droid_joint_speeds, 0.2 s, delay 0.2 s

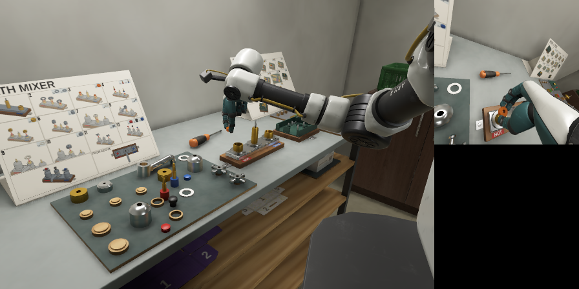R joints 13 54 94 22 -85 61, 447 -599 125, 1 0 -100, 50 -87 0, 16, tips 15 28 125, 24 59 126, 7 59 126, -10 41 59, -22 41 53. Torso joints 352. Base. Camera 165 221 434, 34 -85 -39, -93 -37 2

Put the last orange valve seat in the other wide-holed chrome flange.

[-0.10, -0.01, -0.04, -0.03, 0.12, 0.03, 0.99, 0.000, 0.000, 0.000, 0.000, 0.000, 0.000, 0.000, 0.000, 0.000, 0.000, 0.000, 0.000, 0.000, 0.000, 0.000, 0.000, 0.000, 0.000, 0.00]
